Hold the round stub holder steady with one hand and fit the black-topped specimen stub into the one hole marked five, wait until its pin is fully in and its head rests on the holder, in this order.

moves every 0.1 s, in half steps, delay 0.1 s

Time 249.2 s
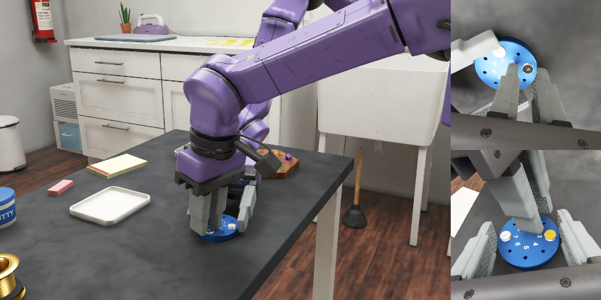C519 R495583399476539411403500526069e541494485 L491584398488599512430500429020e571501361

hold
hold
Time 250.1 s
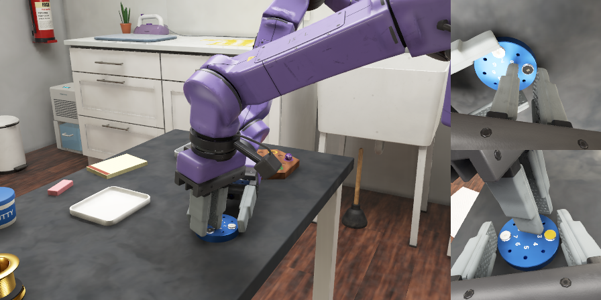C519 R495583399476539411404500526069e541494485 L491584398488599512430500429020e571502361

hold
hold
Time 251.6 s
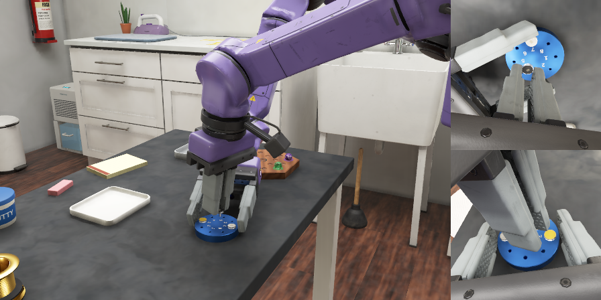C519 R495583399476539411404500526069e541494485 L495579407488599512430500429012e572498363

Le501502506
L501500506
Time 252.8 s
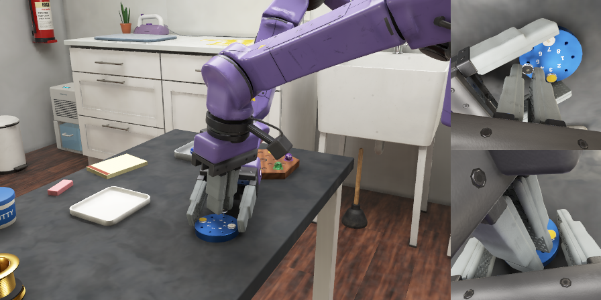C519 R495583399476539411404500526069e541494485 L496581409488599512429500429012e571500362

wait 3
L500500500
L500502500
hold
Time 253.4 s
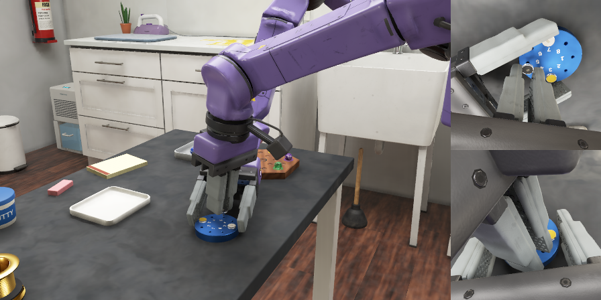C519 R495583399476539411404500526069e541494485 L496581409488599512429500429012e571500362

L500504500
L500504500
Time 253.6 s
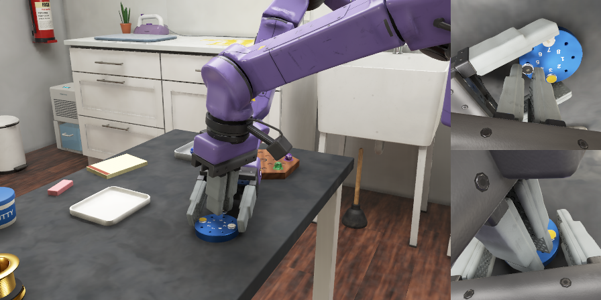C519 R495583399476539411404500526069e541494485 L496581409488599512429500429012e571500362

L500506500
L500508500
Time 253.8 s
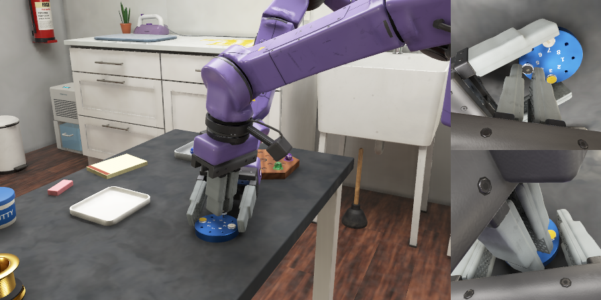C519 R495583399476539411404500526069e541494485 L496582409488599512429500429012e571500363

L500510500
L500510500
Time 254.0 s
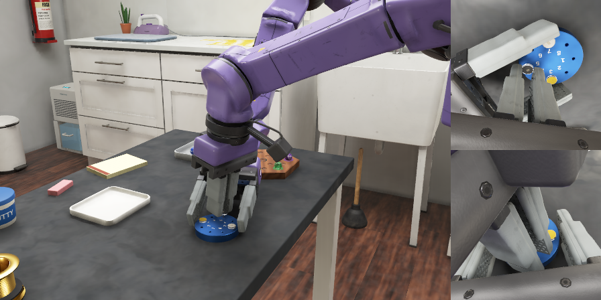C519 R495583399476539411404500526069e541494485 L496583409488599512429500429012e571501363

L500506500
L500504500
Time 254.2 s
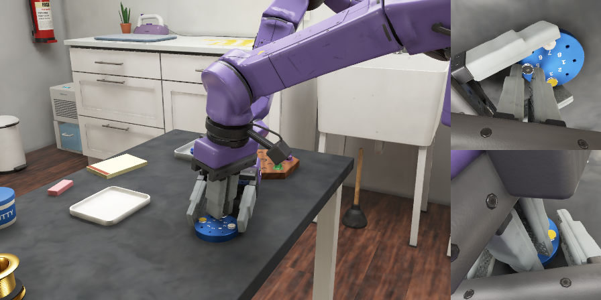C519 R495583399476539411403500526069e541494485 L496583409488599512429500429012e571501363

L500504500
hold
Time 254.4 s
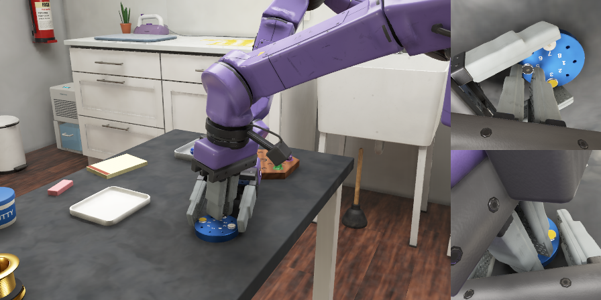C519 R495583399476539411404500526069e541494485 L496584409488599512429500429012e571501363

hold
L500500500500500500514
L500500500500500500507
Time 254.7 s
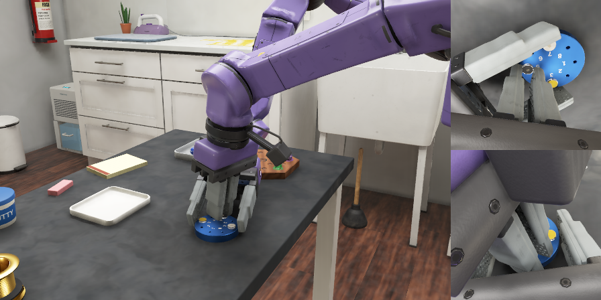C519 R495583399476539411404500526069e541494485 L496584409488599512429500429012e571501363

hold
hold
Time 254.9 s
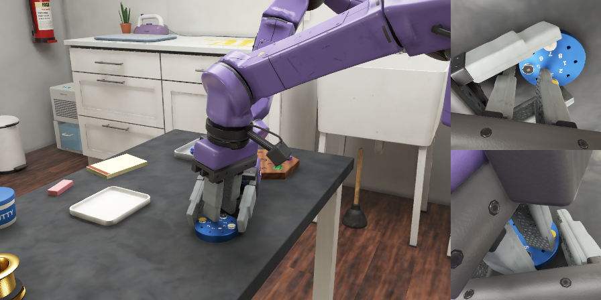C519 R495583399476539411403500526069e541494485 L496584409488599512429500429024e571501363

hold
L502494500
L502486500
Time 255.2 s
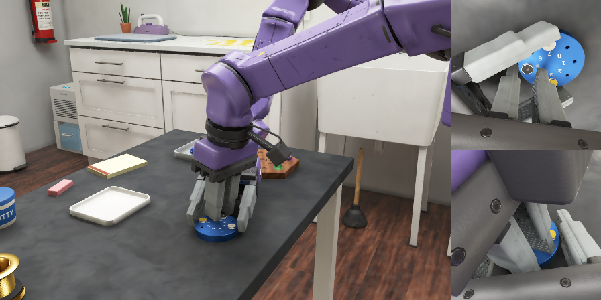C519 R495583399476539411403500526069e541494485 L496584409488599512429500429019e571501363

L499470496
L499456494
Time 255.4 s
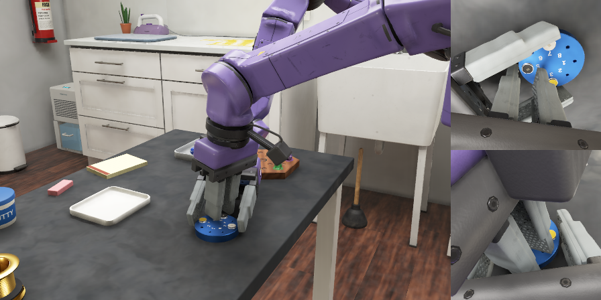C519 R495583399476539411403500526069e541494485 L496583409488599512429500429019e571501363

L497452488
L497460488
